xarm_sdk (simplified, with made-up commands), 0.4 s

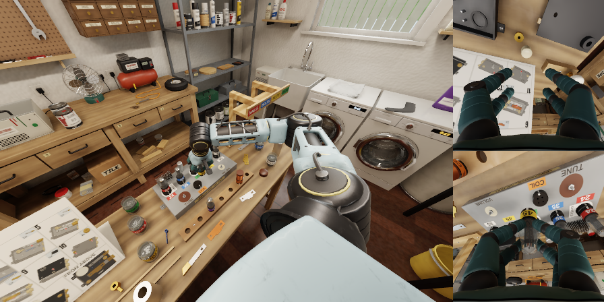R 482 -289 178, 30 -10 -95, 31 95 -1, 9, tips 19 -11 130, 19 14 130, -19 15 131, -19 -13 131. L 418 477 131, 27 18 -95, -31 95 9, 50, tips 19 33 131, 19 -33 131, -19 -33 131, -19 33 131. Base. Camera 109 -59 680, 49 -52 -70, -73 -69 0
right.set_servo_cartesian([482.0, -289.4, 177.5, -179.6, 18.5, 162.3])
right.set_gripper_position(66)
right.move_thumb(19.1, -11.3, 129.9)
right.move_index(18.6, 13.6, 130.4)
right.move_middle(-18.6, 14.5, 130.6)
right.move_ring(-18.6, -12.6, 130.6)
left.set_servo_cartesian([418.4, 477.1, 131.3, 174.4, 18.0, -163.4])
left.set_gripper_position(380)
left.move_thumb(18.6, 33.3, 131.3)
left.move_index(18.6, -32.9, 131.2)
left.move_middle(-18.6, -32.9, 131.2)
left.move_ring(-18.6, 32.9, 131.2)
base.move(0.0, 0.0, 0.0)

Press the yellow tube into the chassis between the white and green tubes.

right.set_servo_cartesian([553.5, -366.3, 156.1, -179.6, 18.9, 172.0])
right.set_gripper_position(0)
right.move_thumb(18.9, -3.3, 126.2)
right.move_index(18.6, -1.0, 124.3)
right.move_middle(-18.6, -0.6, 124.2)
right.move_ring(-18.6, 2.7, 123.6)
left.set_gripper_position(381)
left.move_thumb(18.6, 33.7, 131.4)
left.move_index(18.6, -33.5, 131.4)
left.move_middle(-18.6, -33.5, 131.4)
left.move_ring(-18.6, 33.5, 131.4)
base.move(-0.1, 0.0, 0.0)
